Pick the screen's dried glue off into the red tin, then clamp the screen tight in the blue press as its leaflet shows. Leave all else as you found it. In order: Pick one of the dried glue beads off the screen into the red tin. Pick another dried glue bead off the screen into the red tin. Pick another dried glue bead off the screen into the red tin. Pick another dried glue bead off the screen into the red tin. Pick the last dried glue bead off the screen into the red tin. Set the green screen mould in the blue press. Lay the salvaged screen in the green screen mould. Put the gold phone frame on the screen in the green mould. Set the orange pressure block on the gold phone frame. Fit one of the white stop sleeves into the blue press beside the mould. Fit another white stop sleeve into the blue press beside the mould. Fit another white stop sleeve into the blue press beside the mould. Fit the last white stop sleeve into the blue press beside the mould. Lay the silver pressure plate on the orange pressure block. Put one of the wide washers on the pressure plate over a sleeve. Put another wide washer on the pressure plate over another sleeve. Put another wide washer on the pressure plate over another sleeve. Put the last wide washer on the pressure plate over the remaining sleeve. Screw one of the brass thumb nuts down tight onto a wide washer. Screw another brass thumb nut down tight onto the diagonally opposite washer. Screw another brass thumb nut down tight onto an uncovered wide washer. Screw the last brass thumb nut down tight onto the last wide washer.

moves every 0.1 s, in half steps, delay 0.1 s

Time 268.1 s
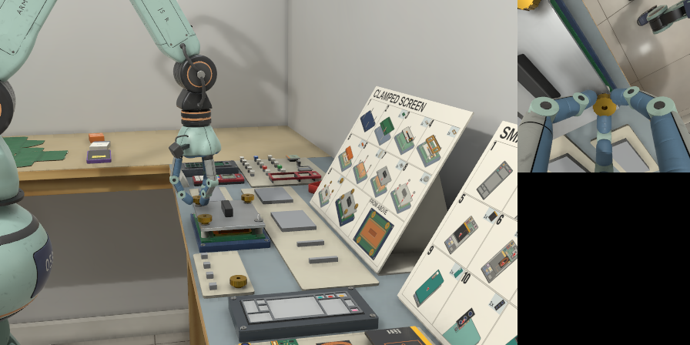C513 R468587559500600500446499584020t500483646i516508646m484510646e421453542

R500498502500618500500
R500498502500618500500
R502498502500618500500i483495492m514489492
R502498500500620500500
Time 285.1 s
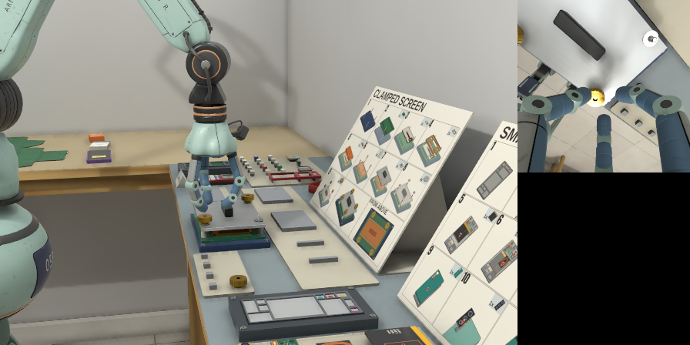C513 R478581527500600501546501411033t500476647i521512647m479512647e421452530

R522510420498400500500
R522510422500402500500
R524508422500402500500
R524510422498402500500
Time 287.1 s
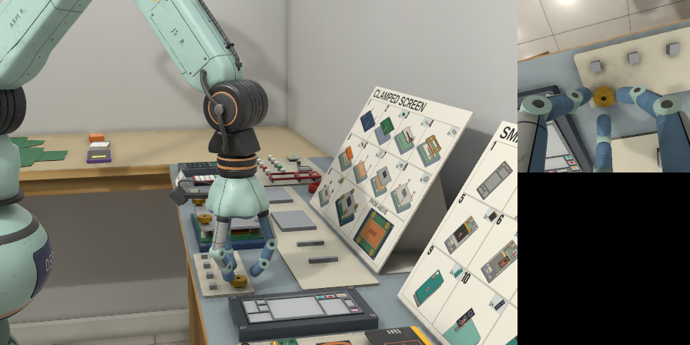C513 R490594479500600500554500584033t500476647i521512647m479512647e438467507

R500508500
hold
Rt500505500i496498500m505497500
hold
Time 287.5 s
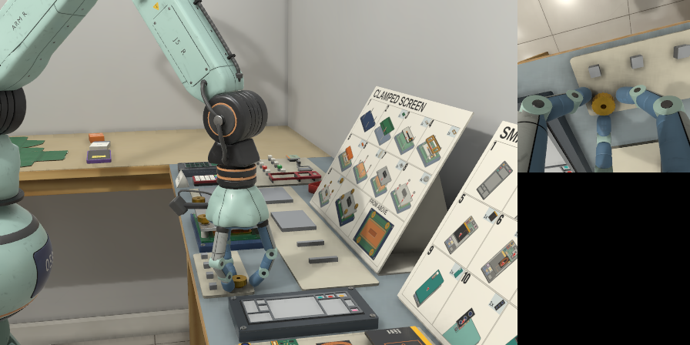C513 R490596479500600500554500584033t500476647i521512647m479512647e439469507

Rt500505500i496497500
Rt500505500i496497500m505497500
Rt500500499i496497500m501499500
Rt500502499i498499499m502498499
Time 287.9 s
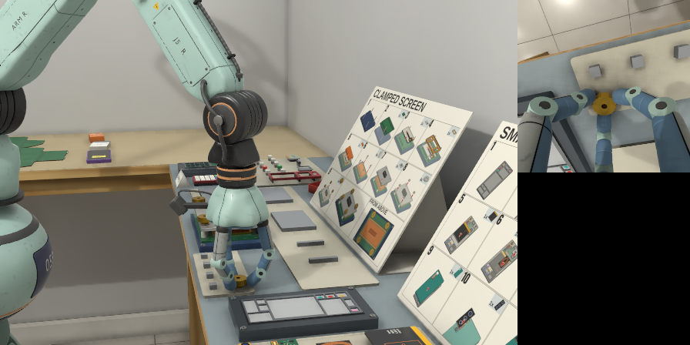C513 R490596479500600500554500584023t500481647i517510647m483510648e439469507

Rt500507497i493496496m508495495
Rt500512495i488493493m514492492
Rt500510496i489494494m513493493
Rm512493494
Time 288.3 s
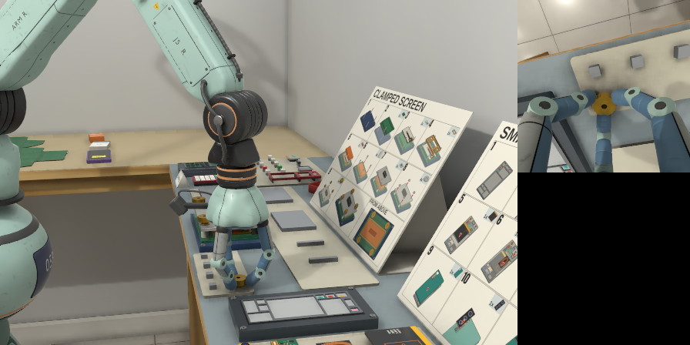C513 R490596479500600500554500584021t500482646i516509646m484509646e439469507

hold
hold
R500484502
R501468508500492500500
R505466537500462498500
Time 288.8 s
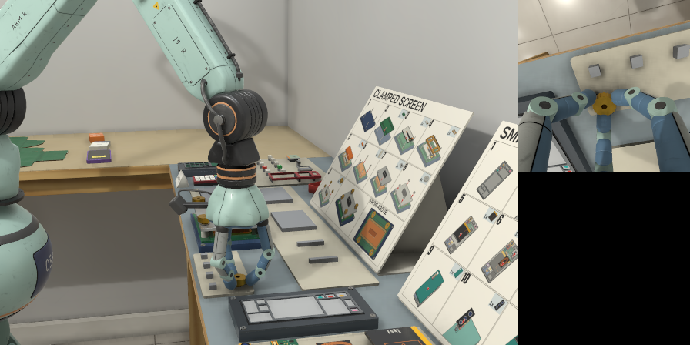C513 R490595479500600500554500584021t500482646i516509646m484509646e439468507

R511472569500432500500
R513478587500416500500
R515478591500408500500t500511495i487493493m513492493
R513478589500410500500t500512495i486492493m515491493
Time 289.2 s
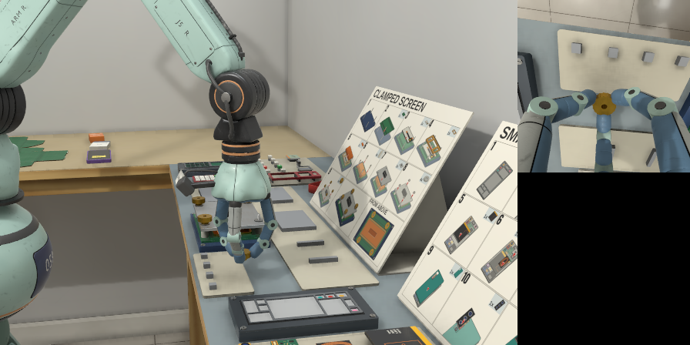C513 R492589492500600500513500599021t500482646i516509646m484509646e436464514

R513478593500408500500t500513494i484491491m516491491
R513478591500410500500
R515480591500408500500
R515478591502408500500
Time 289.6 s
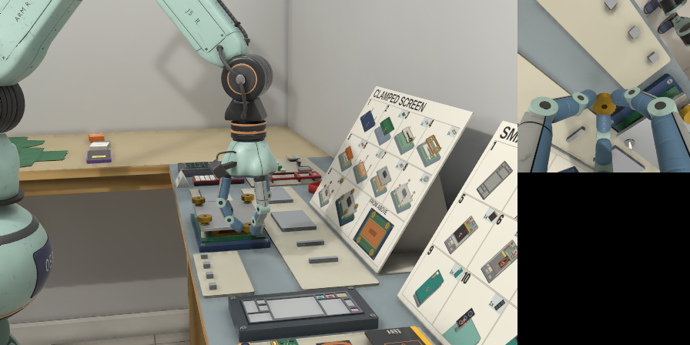C513 R495584511500600500448500585020t500482646i516509646m484509646e434461524

R513480589502410502500
R510490577500424502500
R509502561500438500500
R507510535502464500500
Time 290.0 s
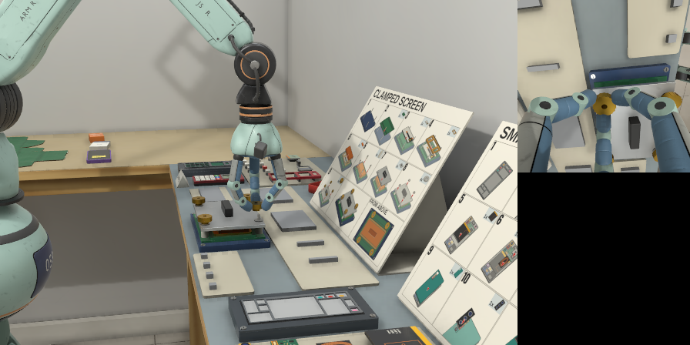C513 R498581530499600500407500537020t500482646i516509646m485509646e433460531

R503514510
R500510500
hold
hold
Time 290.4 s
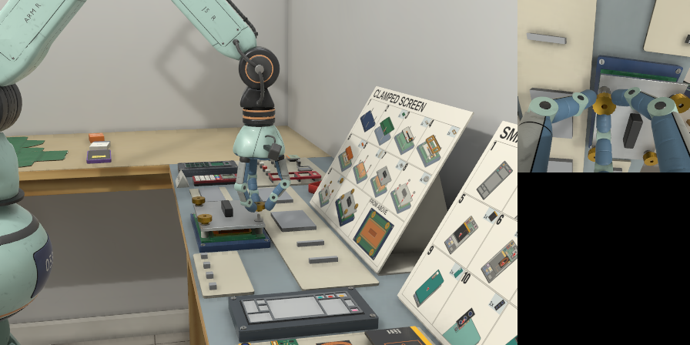C513 R499583534499600500402499522020t500482646i516509646m485509646e435461533

hold
R500502498500500498500
R500504496
hold
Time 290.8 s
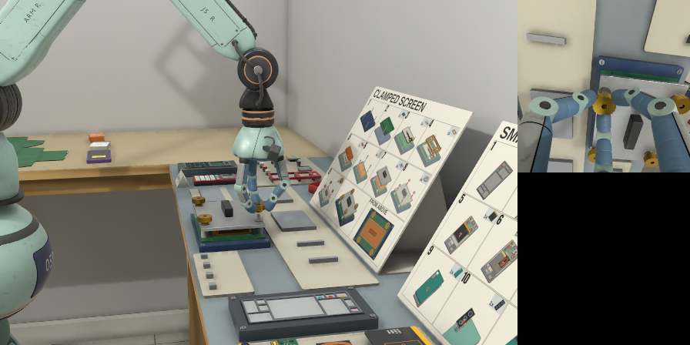C513 R498583534500600500402500522020t500482646i516509646m485509646e435461533

R500504498
R500508500
R500510500
hold
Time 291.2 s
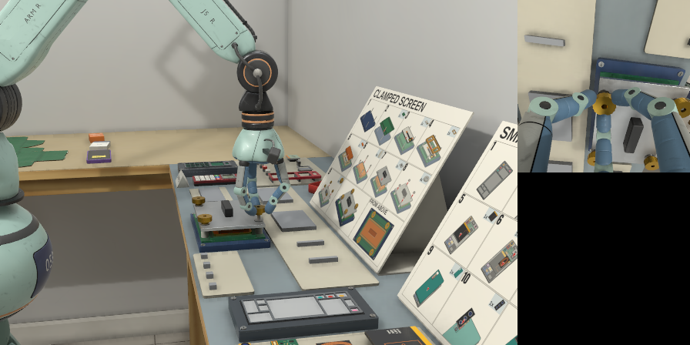C513 R498585534500600500402500522020t500482646i516509646m485509646e435462533

R500504500
hold
hold
R500504500
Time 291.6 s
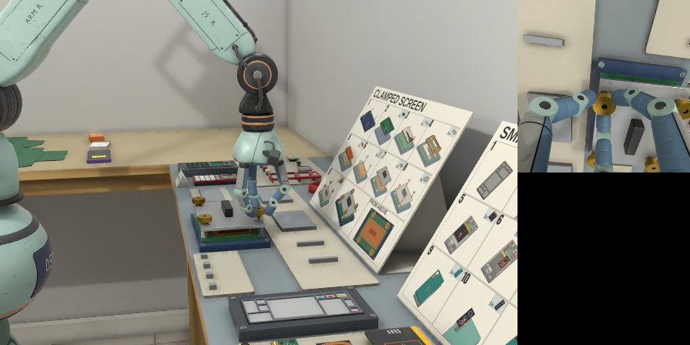C513 R498585534500600500402500522020t500482646i516509646m485509646e436462533

R500508500500508500500
R500506500500550500500
R500502498500594500500m517492491
R500500498500614500500
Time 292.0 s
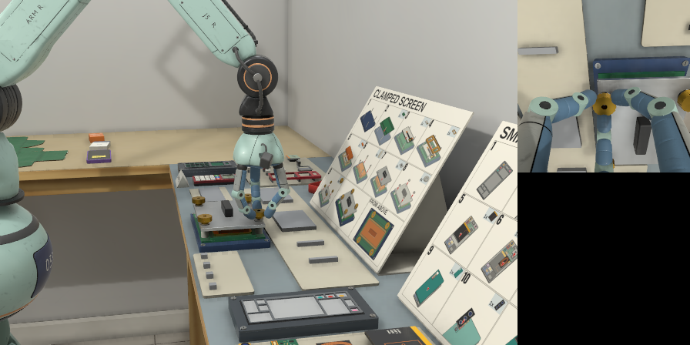C513 R499586534500600500411500545020t500482646i516509646m485510646e436463533

R500500500500618500500
R500500500502618500500
R500500500502618500500i483493491m515489491
R500500500500620500500
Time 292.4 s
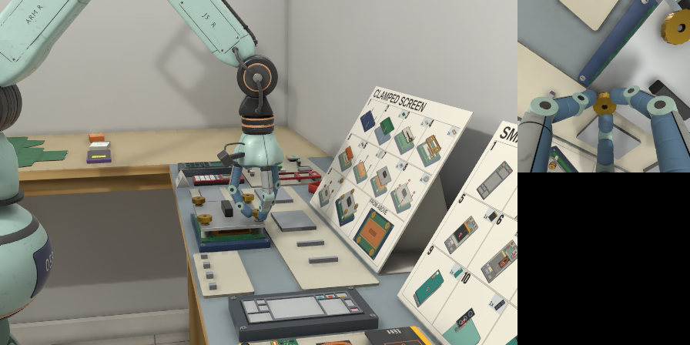C513 R498586534500600501478499597020t500482646i517507646m486511646e436463533

R500500500500618500500i482495491m514488491
R500500500502618500500
R500500500502618500500
R500500500500620500500
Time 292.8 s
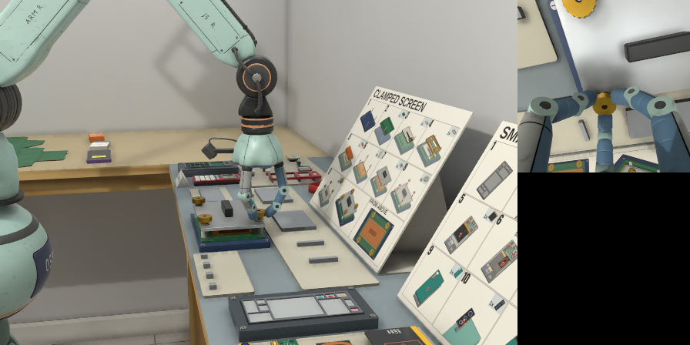C513 R498586534500600501561499579020t500482646i517508646m485510646e436462533

R502500500500618500500
R502500500502618500500m514488491
R502500500502620500500
R502500500500618500500
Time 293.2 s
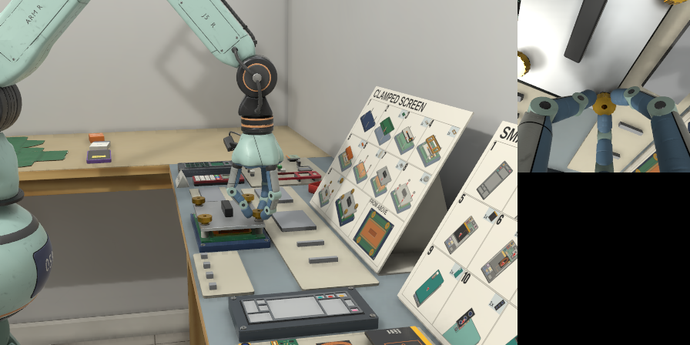C513 R498586534500600501600500503020t500482646i516508646m485510646e436462533

R502500500500618500500
R502500498500618500500i483495492
R500500498500618500500
R500500498500620498500
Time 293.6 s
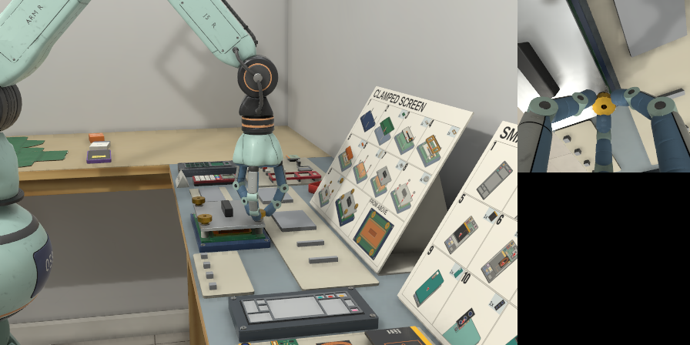C513 R498586534500600500566500425020t500482646i516508646m484509646e436463533

R500500498500620498500
R500500498500620500500
R500500498502618500500
R500500498500618500500
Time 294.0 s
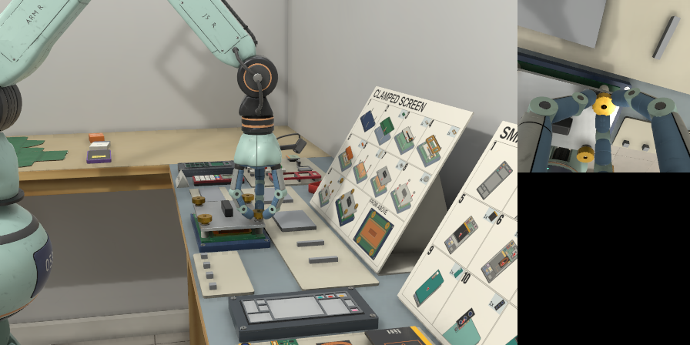C513 R498587534500600500483500401020t500482646i515510646m484508646e436463533

R498500498500618500500
R498500500500618500500i485493492m517492492
R498500500500610500500
R498500500500570500500
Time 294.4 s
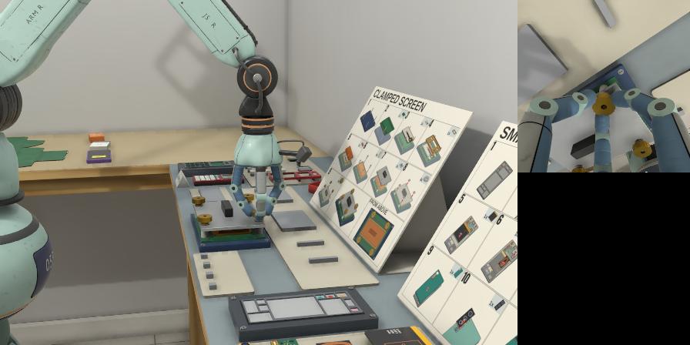C513 R498587534500600500413500450020t500482646i515510646m484508646e436463533

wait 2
Ri485492492m517492491
Rt500510496i489494495m513494494
R498500500500496500500t500503498i496498498m505498498
R498500500500484500500t500499500i501501500m499500500
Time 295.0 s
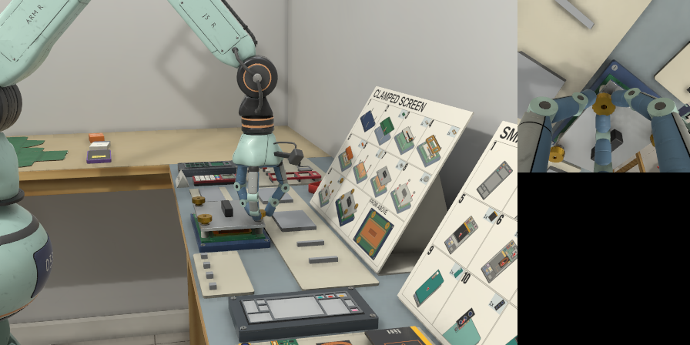C513 R498587534500600500405500469020t500482646i515509646m484508647e436462533

R500500500500446500500t500497500i502502500m497502500
R500502500498404500500t500497500i503502500m497502500
R500502500498384500500
R500500500500384500500
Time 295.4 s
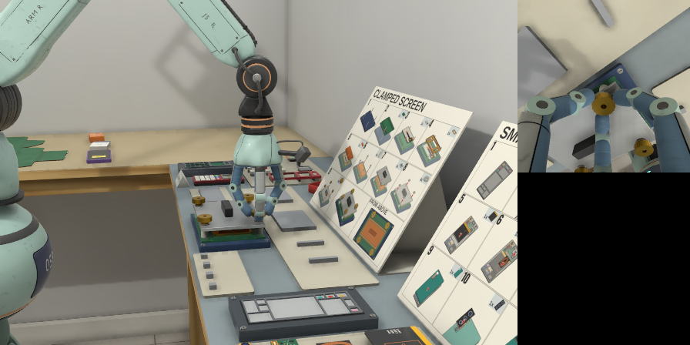C513 R498587534500600500424500435026t500479646i517511646m481509647e436463533

R500498500500384500500m499501500
R500500498500382500500i501500500m499502500
R500500500500384500500t500499500
R500500500498384500500m500501500
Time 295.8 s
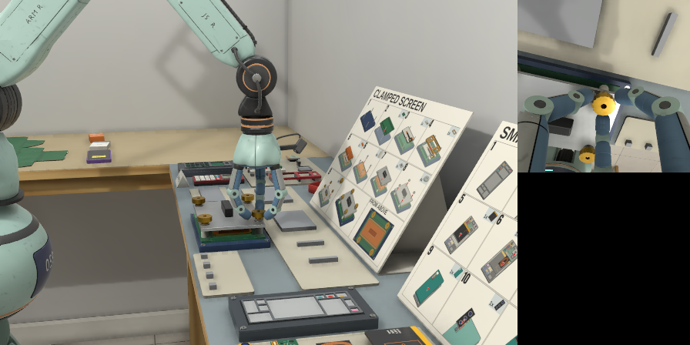C513 R498587534500600500501500400029t500477646i519512646m480510647e436462533

R500500500498382500500
R500500500500382500500
R500500500500382500500
R500500500500384500500
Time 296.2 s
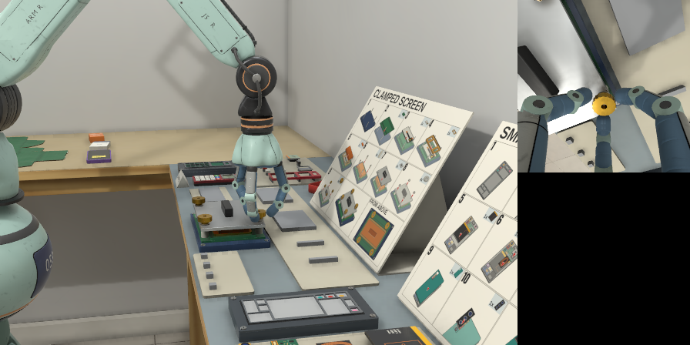C513 R498587534501600500578500437031t500477646i520512646m479512647e436462533

R500500500498382500500
R500500500498384500500
R500500500500382502500
R500500500500384502500
